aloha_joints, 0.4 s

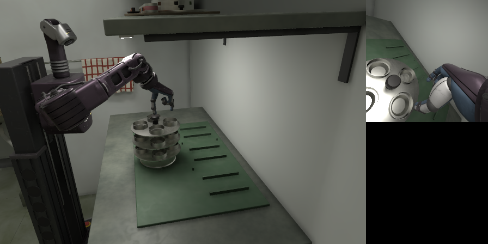R joints 117 60 -92 119 92 -71 35, 453 -151 1104, 0 1 -100, 89 46 0, 37, tips 12 6 104, 12 72 105, 5 38 59, -8 34 52, -18 33 46. Torso joints 623. Base. Camera 500 -1017 1424, 3 92 -39, 100 -4 -3
[2.048, 1.048, -1.600, 2.081, 1.611, -1.243, 0.616, 0.46, 0.012, 0.006, 0.104, 0.012, 0.072, 0.105, 0.005, 0.038, 0.059, -0.008, 0.034, 0.052, -0.018, 0.033, 0.046, 0.623, 0.000, 0.000, 0.000]

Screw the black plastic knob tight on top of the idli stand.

[2.026, 1.096, -1.633, 1.907, 1.651, -1.220, 0.376, 0.43, 0.012, 0.007, 0.104, 0.012, 0.072, 0.105, 0.005, 0.037, 0.063, -0.008, 0.034, 0.055, -0.018, 0.033, 0.047, 0.623, 0.000, 0.000, 0.000]
